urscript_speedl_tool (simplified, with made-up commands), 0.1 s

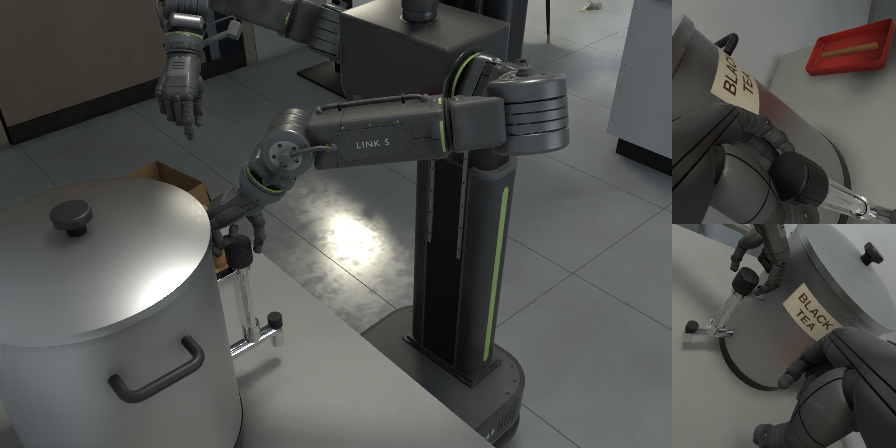R -255 532 1009, 0 100 0, -12 0 -99, 21, tips 13 16 105, 13 63 105, 6 36 62, -8 34 56, -18 32 50. L -168 608 784, 2 100 -1, 100 -2 -8, 43, tips 14 -12 105, 21 -68 106, 5 -67 106, -8 -34 51, -18 -33 46. Base. Camera 875, -3 59 81, 100 4 0

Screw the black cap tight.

right: speedl(in_tool([-0.003, -0.005, 0.000, 0.00, 0.00, 0.00]), a=5)
right: rq_move(187)
right: set_thumb([0.000, 0.000, 0.000])
right: set_index([0.000, 0.000, 0.000])
right: set_middle([0.000, 0.000, 0.000])
right: set_ring([0.000, 0.000, 0.000])
right: set_little([0.000, 0.000, 0.000])
left: speedl(in_tool([0.006, -0.006, -0.002, 0.03, 0.00, -2.10]), a=5)
left: rq_move(105)
left: set_thumb([0.000, 0.000, 0.000])
left: set_index([-0.005, 0.015, 0.005])
left: set_middle([0.000, 0.000, 0.000])
left: set_ring([0.000, 0.001, 0.014])
left: set_little([0.000, 0.000, 0.000])
set_base([0.000, 0.000, 0.00])
